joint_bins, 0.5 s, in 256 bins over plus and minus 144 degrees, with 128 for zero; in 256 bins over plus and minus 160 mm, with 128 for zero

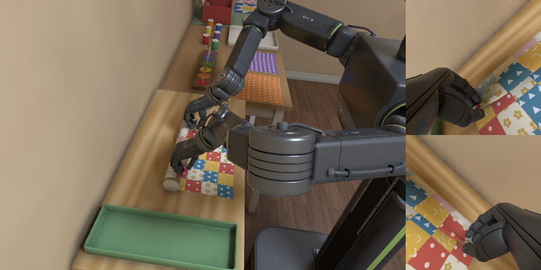R joints 103 33 -127 110 -133 56 -83, 538 -113 58, 0 0 -100, 100 0 0, 8, tips 12 29 105, 18 50 105, 3 50 105, -10 49 102, -24 50 92. L joints 99 29 -121 108 47 -61 99, 536 78 58, 1 0 -100, -100 -1 -1, 10, tips 12 -28 105, 17 -51 105, 3 -51 105, -10 -51 102, -23 -53 92. Torso joints 700. Base. Camera 444 664 661, 6 -77 -63, -99 -14 7

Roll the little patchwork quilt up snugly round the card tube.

128 129 128 130 127 129 129 83 128 122 128 128 134 128 128 134 128 128 133 128 128 134 128 128 128 128 130 127 127 129 90 128 133 128 128 122 128 128 122 128 128 122 128 128 122 128 128 128 128 128
